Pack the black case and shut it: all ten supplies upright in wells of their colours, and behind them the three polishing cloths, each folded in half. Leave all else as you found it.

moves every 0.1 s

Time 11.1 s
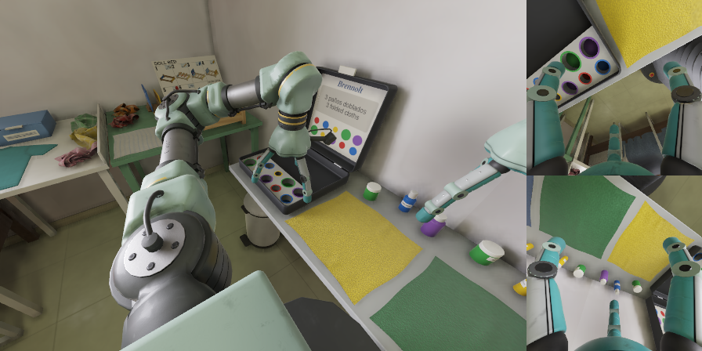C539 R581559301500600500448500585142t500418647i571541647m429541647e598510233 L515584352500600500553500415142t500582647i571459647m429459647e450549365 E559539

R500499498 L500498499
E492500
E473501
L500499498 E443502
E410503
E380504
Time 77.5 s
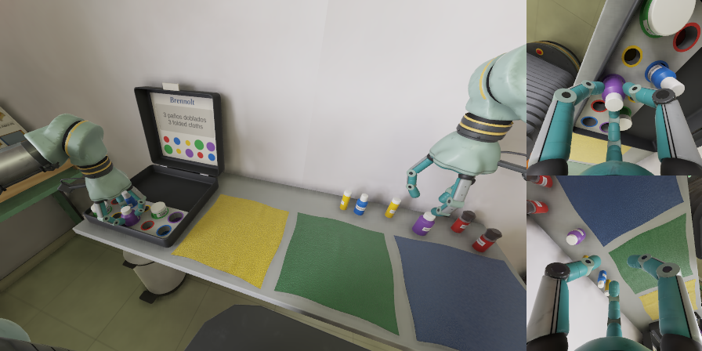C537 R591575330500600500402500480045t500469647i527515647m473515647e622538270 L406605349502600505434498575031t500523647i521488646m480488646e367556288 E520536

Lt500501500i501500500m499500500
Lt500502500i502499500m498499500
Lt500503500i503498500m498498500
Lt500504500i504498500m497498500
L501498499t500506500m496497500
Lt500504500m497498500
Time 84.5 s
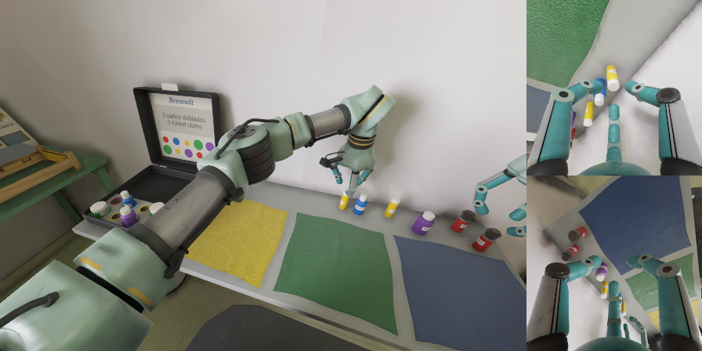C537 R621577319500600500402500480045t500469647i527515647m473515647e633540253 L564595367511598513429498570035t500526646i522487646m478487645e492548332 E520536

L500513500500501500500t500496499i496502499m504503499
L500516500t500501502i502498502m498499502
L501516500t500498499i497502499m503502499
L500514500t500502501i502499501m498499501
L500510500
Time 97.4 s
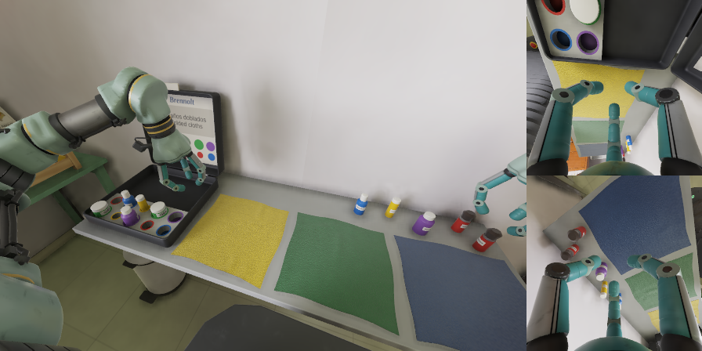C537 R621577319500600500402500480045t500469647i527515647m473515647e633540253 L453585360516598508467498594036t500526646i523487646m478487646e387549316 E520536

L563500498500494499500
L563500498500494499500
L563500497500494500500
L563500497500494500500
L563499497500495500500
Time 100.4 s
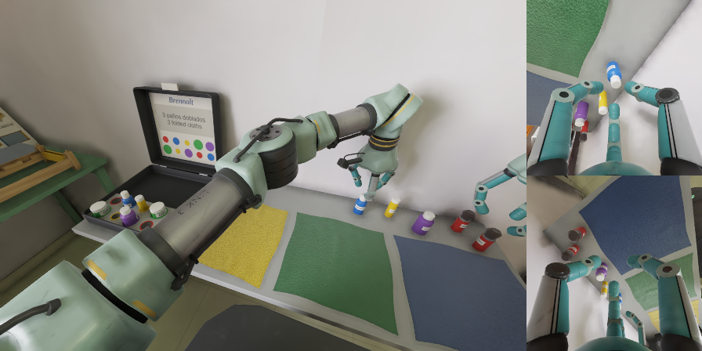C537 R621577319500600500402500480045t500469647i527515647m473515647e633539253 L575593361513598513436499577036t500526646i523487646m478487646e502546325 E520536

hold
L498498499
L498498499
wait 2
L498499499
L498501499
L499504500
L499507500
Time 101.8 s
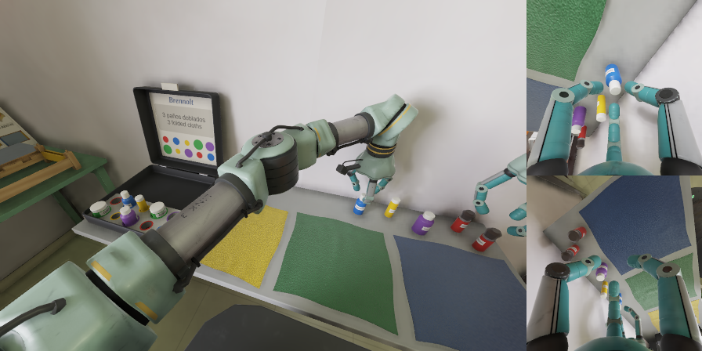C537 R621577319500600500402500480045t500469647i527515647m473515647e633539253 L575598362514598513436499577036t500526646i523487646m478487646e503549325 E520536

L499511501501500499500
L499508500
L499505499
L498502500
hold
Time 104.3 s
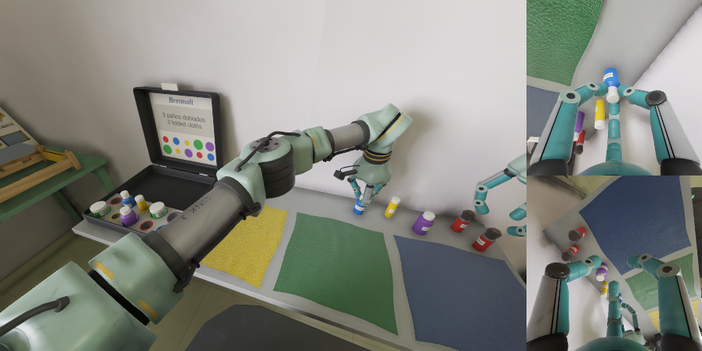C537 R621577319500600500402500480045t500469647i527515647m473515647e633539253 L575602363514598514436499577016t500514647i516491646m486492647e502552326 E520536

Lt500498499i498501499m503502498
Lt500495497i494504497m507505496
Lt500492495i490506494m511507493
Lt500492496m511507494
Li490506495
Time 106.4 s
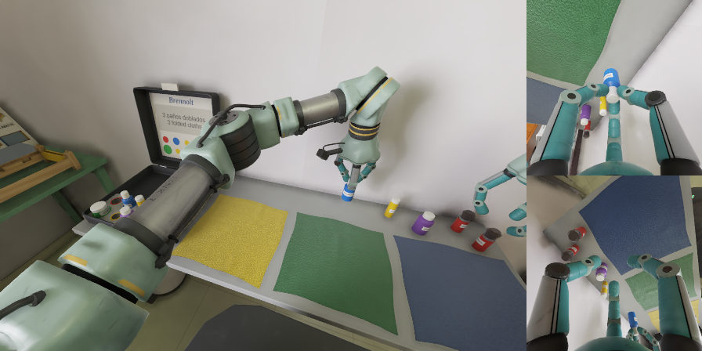C537 R621577319500600500402500480045t500469647i527515647m473515647e633540253 L558584359514598513436499577014t500513646i515491646m488493646e483542335 E520536

L439497490e442505518
L438498489499500501500
L438498490
L438498490498500501500
L438498490
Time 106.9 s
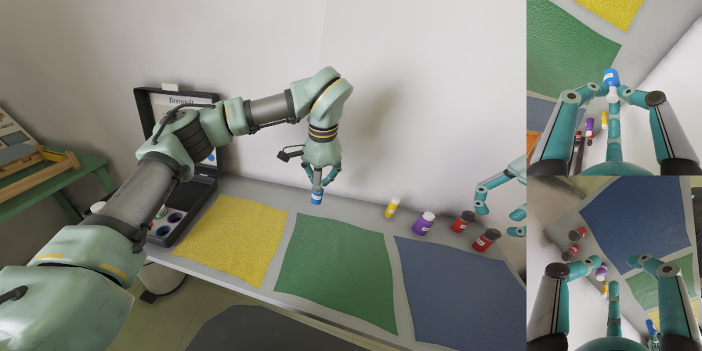C537 R621577319500600500402500480045t500469647i527515647m473515647e633540253 L535584355514598513436499577014t500513646i515491646m488493646e459544341 E520536

L439498490
L439498490499500501500
L439498490499500502500
L439498491
L439498491
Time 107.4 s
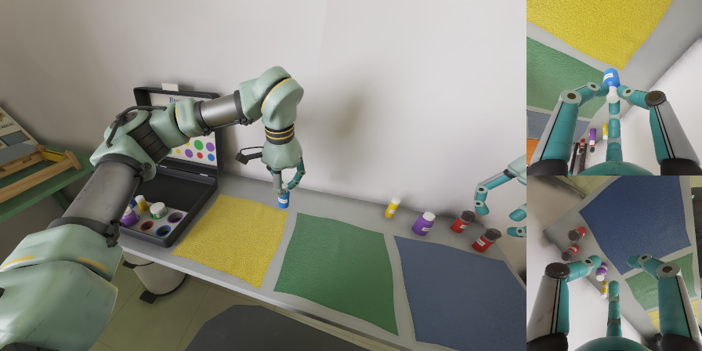C537 R621577319500600500402500480045t500469647i527515647m473515647e633540253 L512584352512599512436499577014t500513646i515491646m488493646e437545341 E520536

L439498490499500501500
L439498490
L439498490499500501500
L439498490
L439498491499500501500
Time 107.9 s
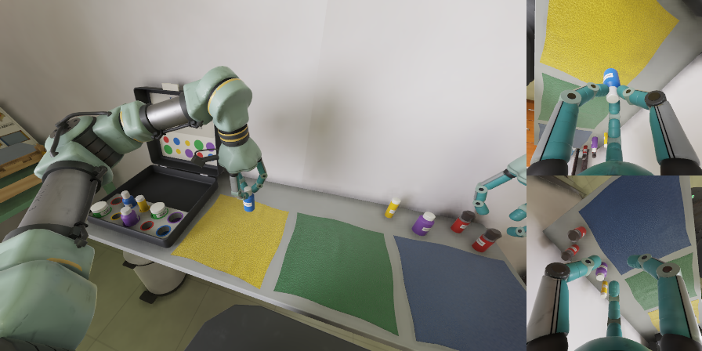C537 R621577319500600500402500480045t500469647i527515647m473515647e633540253 L488584349511599511436499577014t500513646i515491646m488493646e415546335 E520536

L439498490i491506495m510505495
L440498490499500501500
L440498490
L440498490499500501500
L440498490
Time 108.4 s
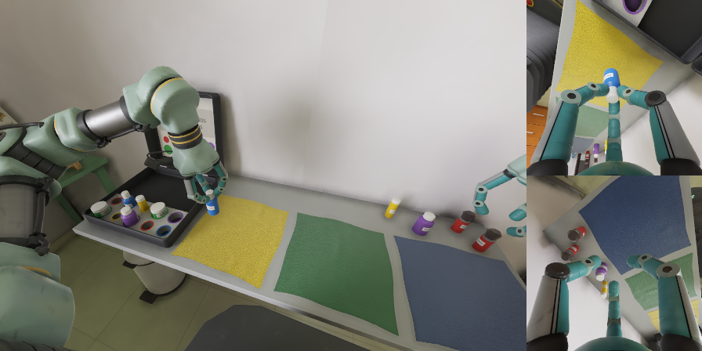C537 R621577319500600500402500480045t500469647i527515647m473515647e633540253 L465583346511599510436499577014t500513646i515492646m488493646e394547323 E520536

L440498490499499501500
L440498490t500495498i493504497m507504497
L440499490499500501500
L443504490499500501500
L448510491
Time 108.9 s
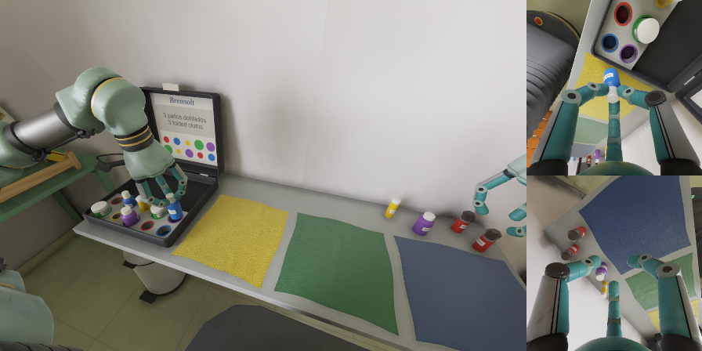C537 R621577319500600500402500480045t500469647i527515647m473515647e633540253 L442583342510599509436500577014t500513646i515492646m488493647e378550306 E520536

L462518493
L477525495500500501500
L490524497
L497519498
L500510499
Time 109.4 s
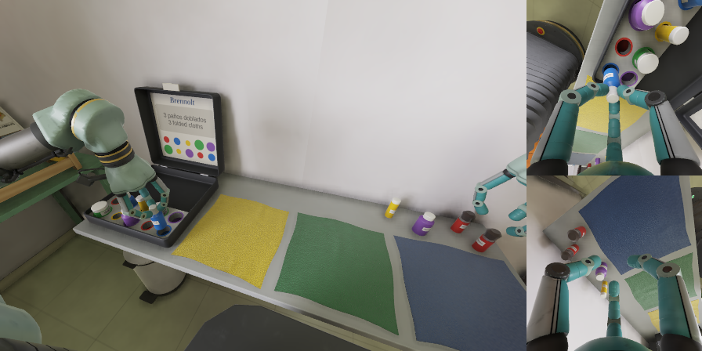C537 R622577319500600500402500480045t500469647i527515647m473515647e634540253 L432592341509599508436499577014t500513646i515492646m488493647e372554297 E520536

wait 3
L500499499
hold
hold
L500499499
L501500499
L502501499
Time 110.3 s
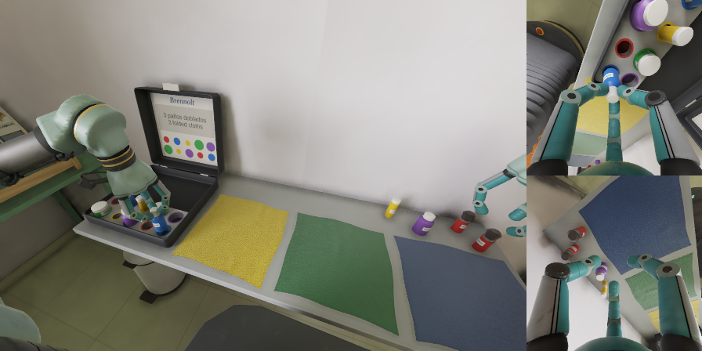C537 R621577319500600500402500480045t500469647i527515647m473515647e634540253 L432593341509599509436499577014t500513646i515492646m488493647e371554297 E520536

L502503499
L503504499
L502506499
L502507499
L501508499
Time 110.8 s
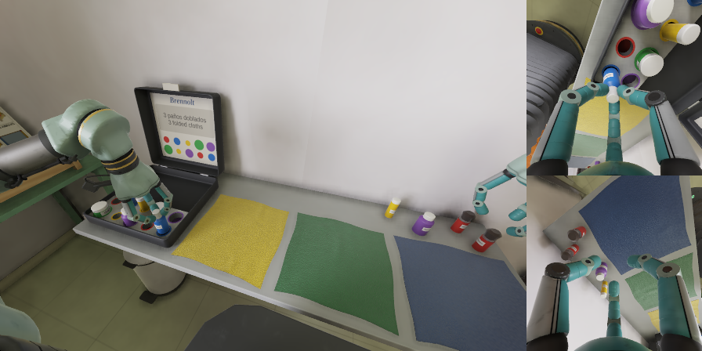C537 R621577319500600500402500480045t500469647i527515647m473515647e634540253 L433596341509599509436499577014t500513646i515492646m488493647e372554297 E520536

L500508499
L500509499
L500508499
L500508499
L500507499
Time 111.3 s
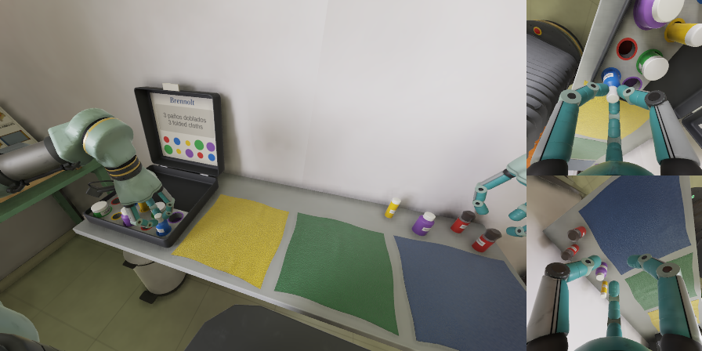C537 R621577319500600500402500480045t500469647i527515647m473515647e634540253 L433599341509599508436499577014t500513646i515492646m488493647e371555296 E520536

L500506499
L500504499
L500502499
Li493503496m506505496
hold
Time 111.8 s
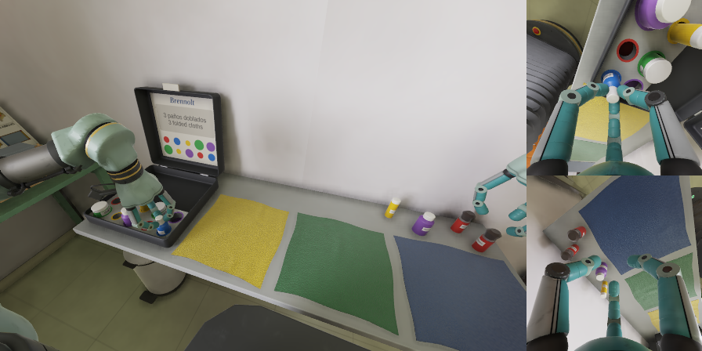C537 R621577319500600500402500480045t500469647i527515647m473515647e634540253 L433601341509599509436499577014t500513646i515492646m488493646e371555296 E520536

Lt501493497i491504496m508505496
Lt501492496i490505495m509505495
Lm509506495
hold
Lt500494497i492504496m507505496
Lt500498499i497501499m502501499
Lt500501500i501500500m499500500
Lt500502500i502499500m498499500
Lt500503500i503498500m497498500
Lt500504500i504498500m496498500
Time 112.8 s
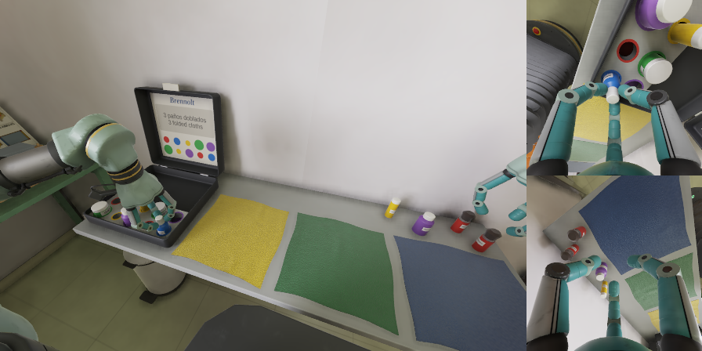C537 R621577319500600500402500480045t500469647i527515647m473515647e633540253 L433602341509599508436499577020t500516646i518490646m485492646e371555296 E520536

Lt500509500i507496500m493496500
Lt500508500i505497501
Li502499501m496497500
hold
hold
Li499500500
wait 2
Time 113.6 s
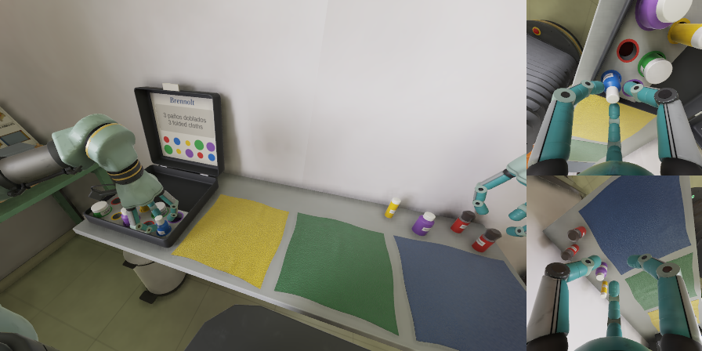C537 R621577319500600500402500480045t500469647i527515647m473515647e634540253 L433602341509599509436499577034t500524646i522487647m479488646e371555296 E520536

hold
hold
L502499499
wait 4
R500499499t500497500i502502500m498502500 L500495499
R500499500500501500500 L500490499
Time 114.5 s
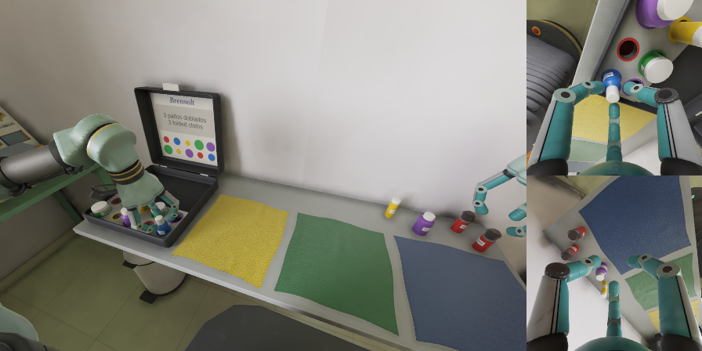C537 R621577319500600500402500480046t500469647i527515647m473515647e633540253 L433602341509599508436499577034t500524646i522487647m479488646e371555296 E520536

R499500501500503500500 L500480499
R499501503500504500500 L501470499
R498501505500506500500i501500500m499500500 L508461501
R498501507500507500500 L517457504
R497502509500509500500 L533465508
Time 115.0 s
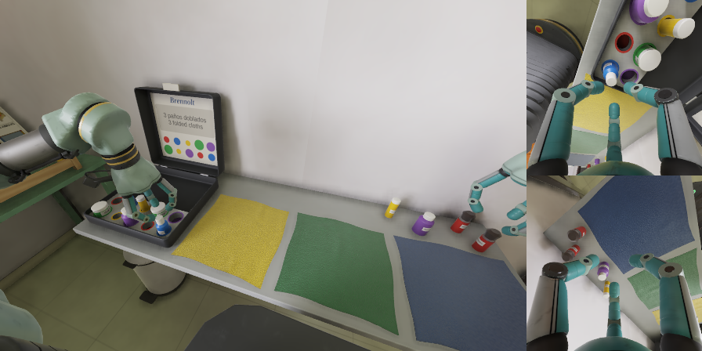C537 R621578321501600500401500485051t500467647i529517647m471517647e633540255 L435591342509599509436499577034t500524646i522487647m479488646e373553300 E520536

R497503510501511500500 L547478511501500501500
R497504511501512500500 L556490514
R496504512501513500500 L561497515e545490549
R496504513500513500500 L562499515
R496503513500514500500 L562500514501499501500
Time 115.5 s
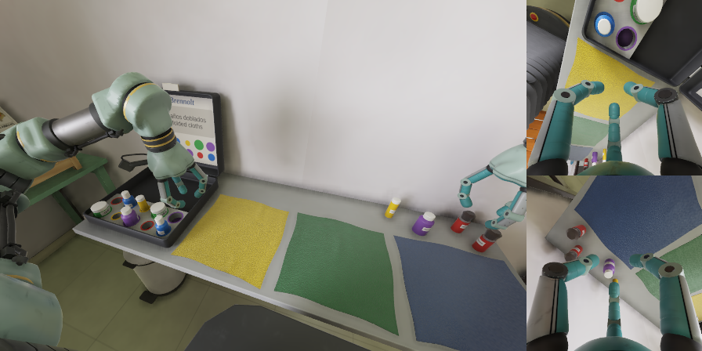C537 R619580326500600500400500501051t500467647i529517647m471517647e630540258 L455586347508599509436498577034t500524646i522487647m479488646e388549317 E520536

R496503513500514500500 L562501514
R495503513500514500500 L562501514
R496504513500514500500 L562501515
R495504513501514500500 L562501515501500500500
R496504513501514500500 L562501515
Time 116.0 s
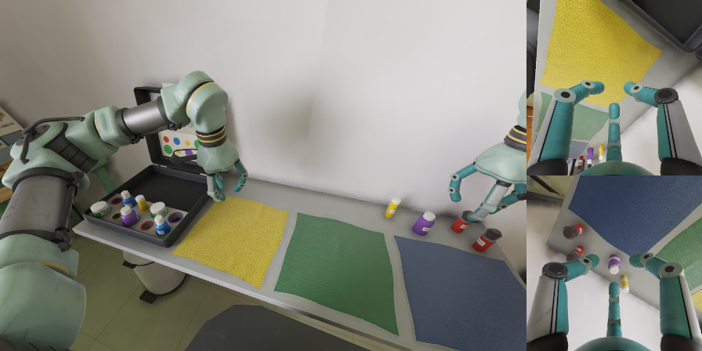C537 R618581331500600500402500520051t500467647i529517647m471517647e627539263 L479586353507599510435497576034t500524646i522487647m479488646e409547332 E520536

R496504512501513500500 L562501515502499500500
R496503510500513500500 L562501515
R497502509500513500500 L562501515
R497502507500514500500 L561501515501500500500
R497502507501514500500 L561501515501500501500
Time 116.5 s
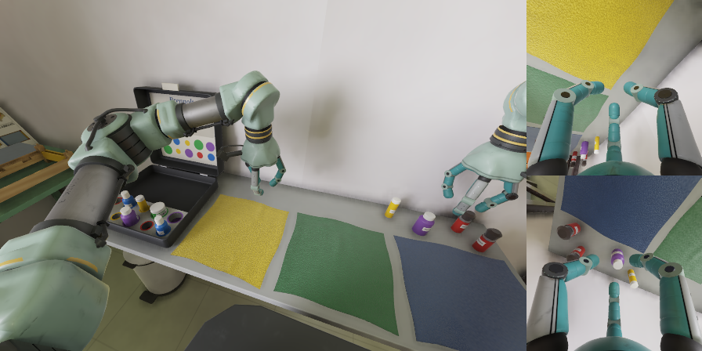C537 R617583336500600500407500537051t500467647i529517647m471517647e624538267 L503587359506599511435496575034t500524646i522487647m479488646e432545340 E520536

R496504508501513500500 L561501515
R496507510500512500500 L562500515
R494512513500508500500 L561500515502499500500
R493517515 L561501515
R493519514 L560501515
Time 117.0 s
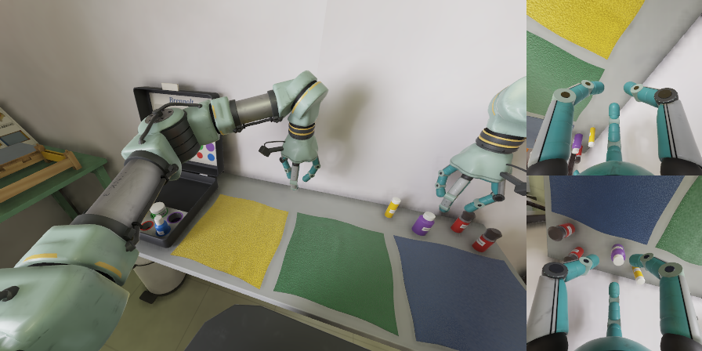C537 R615587340500600500413500550051t500467647i529517647m471517647e622540271 L527588366505599512434494575034t500524646i522487647m479488646e457544341 E520536

R494520511 L558500514
R496517508 L551500512
R496514505 L543500510502500500500
R497510503 L531499507
R497506501 L521499505
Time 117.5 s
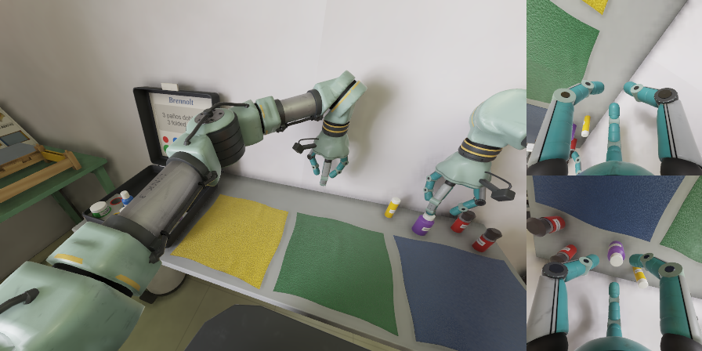C537 R613594344500600500413500550051t500467647i529517647m471517647e620544274 L547589371504599513434493575034t500524646i522487647m479488646e480542336 E520536

R497503500 L511499503
hold
hold
hold
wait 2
R499498499
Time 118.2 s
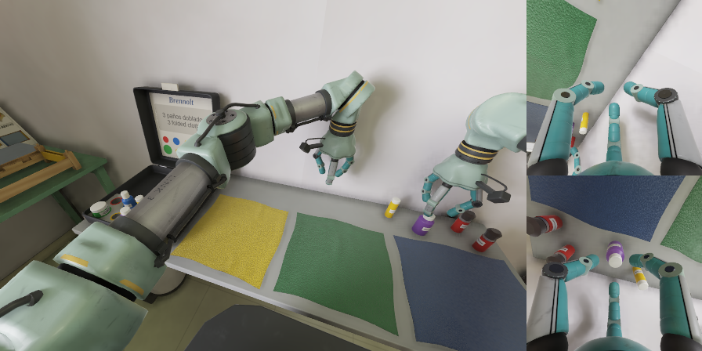C537 R613595344500600500413500550051t500467647i529517647m471517647e620545274 L550589372505599514434493575034t500524646i522487647m479488646e484542335 E520536

L497499499
hold
hold
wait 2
R499500499
R499501499
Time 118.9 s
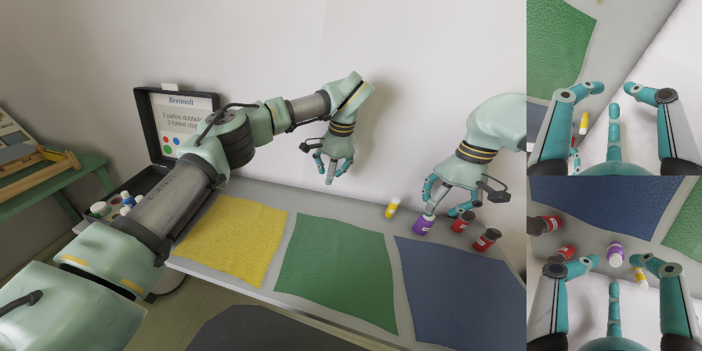C537 R613595344500600500413500550051t500467647i529517647m471517647e620545274 L550589372505599514434493575034t500524646i522487647m479488646e483542335 E520536

R498505499
R498508499
R498512498
R498515498
R498517498
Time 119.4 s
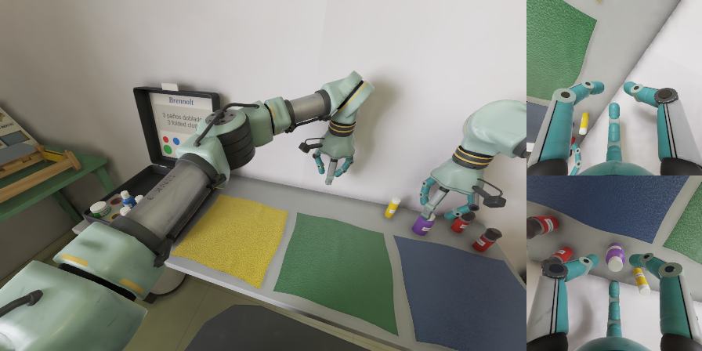C537 R613599344500600500413500550051t500467647i529517647m471517647e620547274 L550589372505599514434493575034t500524646i522487647m479488646e483542335 E520536

R498517499
R499515499
R499513499
R498510499
R498506499
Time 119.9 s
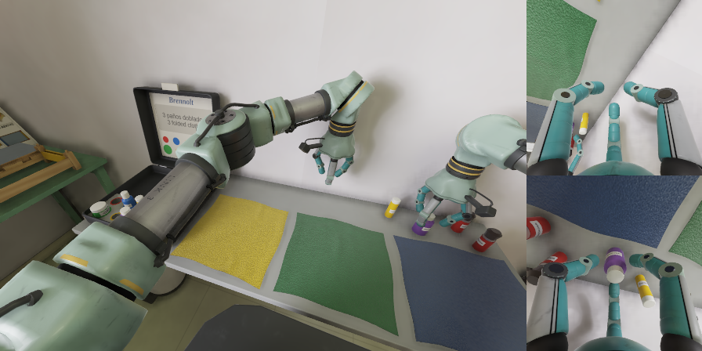C537 R613605344500600500413500550051t500467647i529517647m471517647e621551274 L550589372505599514434493575034t500524646i522487647m479488646e483542335 E520536

R498503499
hold
hold
hold
Rt500505500i496498500m504498500
hold
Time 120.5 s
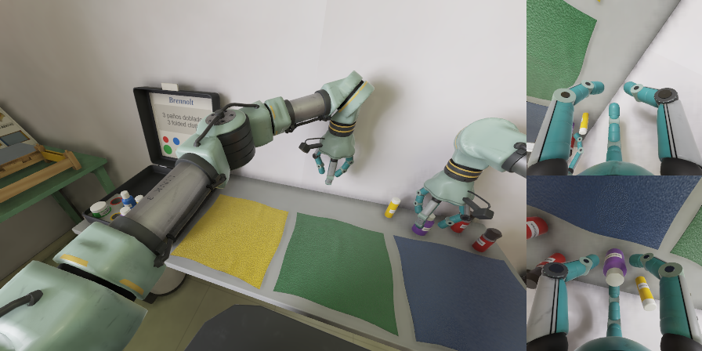C537 R613607344500600500413500550050t500468647i529516647m472516647e621552274 L550589372505599514434493575034t500524646i522487647m479488646e483542335 E520536

Rt500505500i496498500m504498500
Rt500505500i496498500m504498500
R499498499t500505500i496498500m504498500
Rt500505500i496497500m504497500
Rt500505500i496497500m504497500
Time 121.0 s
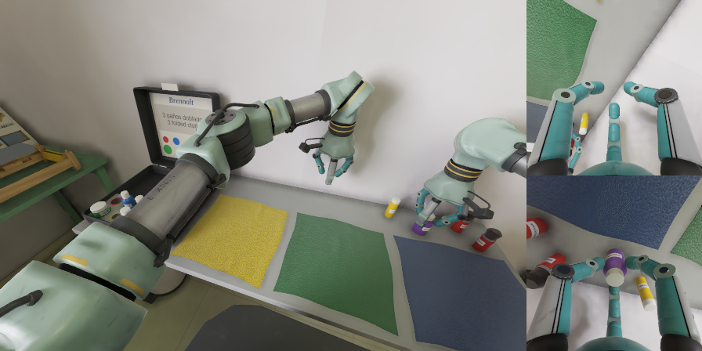C537 R613607344500600500413500550035t500476647i522513647m478513647e621552273 L550589372505599514434493575034t500524646i522487647m479488646e483542335 E520536

Rt500505500i496497500m504497500
Rt500502499i497499499m502499499
Rt500506497i492495496m508496496
Rt500510495i487492493m513493494
Rt500512495i486491493m514492493
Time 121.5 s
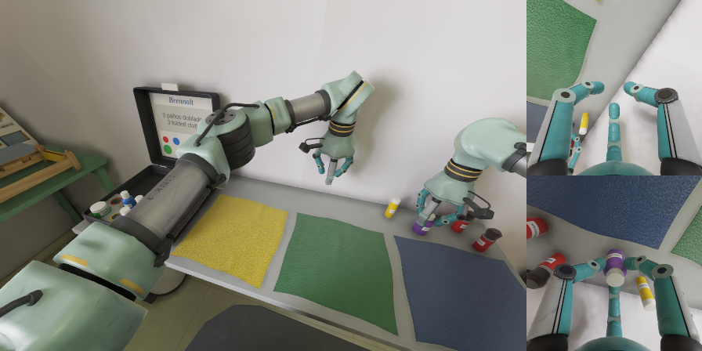C537 R613607344500600500413500550030t500478646i521512646m480512646e621552273 L550589372505599514434493575034t500524646i522487647m479488646e483542335 E520536

hold
hold
R499494499t500507497i491495496m509495496
R499489499
R499480499
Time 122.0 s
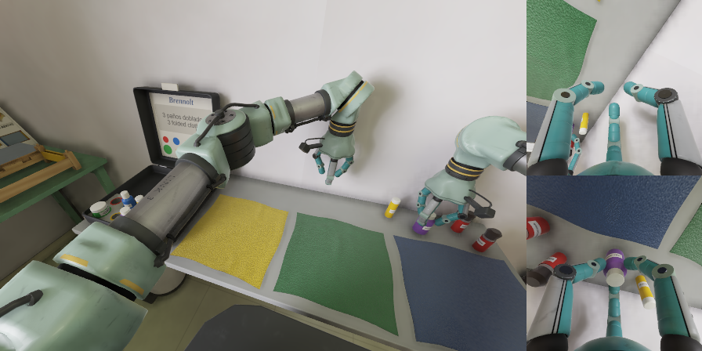C537 R613605344500600500413500550031t500478646i521512646m480511646e621551273 L550589372505599514434493575034t500524646i522487647m479488646e483542335 E520536

R498471499i490494496
R496459497
R493451493
R486452483500501500500
R477459472500502500500
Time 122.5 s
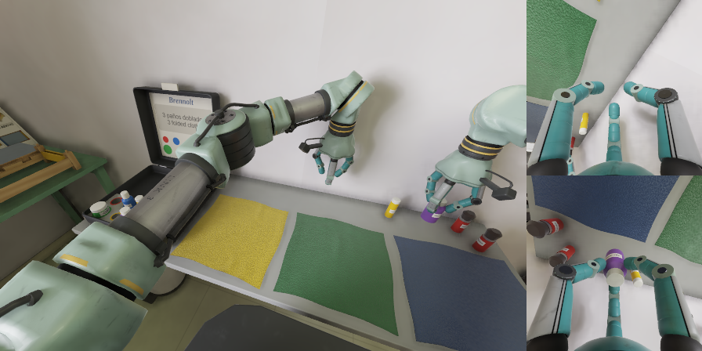C537 R611590342500600500414500551031t500478646i521512646m480511646e620543272 L550589372505599514434493575034t500524646i522487647m479488646e483542335 E520536

R469471462499503500500
R465481456499503500500
R463488453t500509496i488493494m511494495
R463491453499502501500t500510496i487492494m512493495
R466492458499502501500t500511495i486492493m513493494
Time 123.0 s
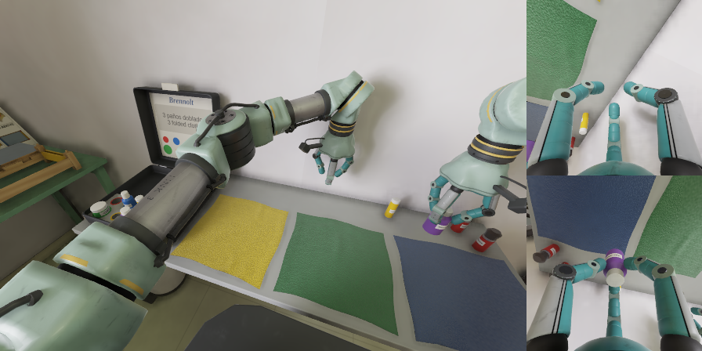C537 R598584325500600500415500553030t500478646i521512646m480511646e626535262 L550589372505599514434493575034t500524646i522487647m479488646e483542335 E520536

R471493464t500511496
R478495473499502500500
R484497481
Rt500509496i489493495m511494495
R495498495t500507497i491494496m509495496
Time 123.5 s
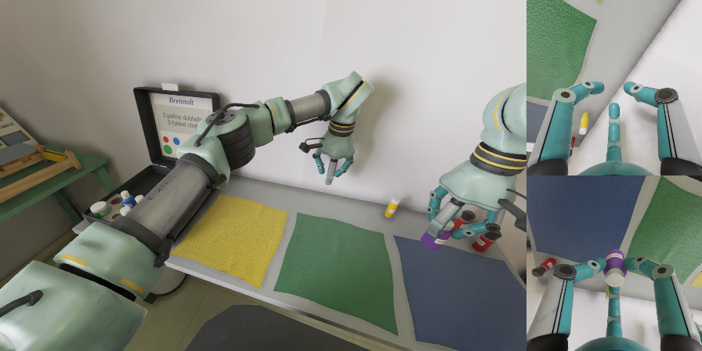C537 R591582317500600500416500555030t500478646i521512646m480511646e628531258 L550589372505599514434493575034t500524646i522487647m479488646e483542335 E520536

hold
hold
hold
B500497500
L498498499 B500488500
B501474500
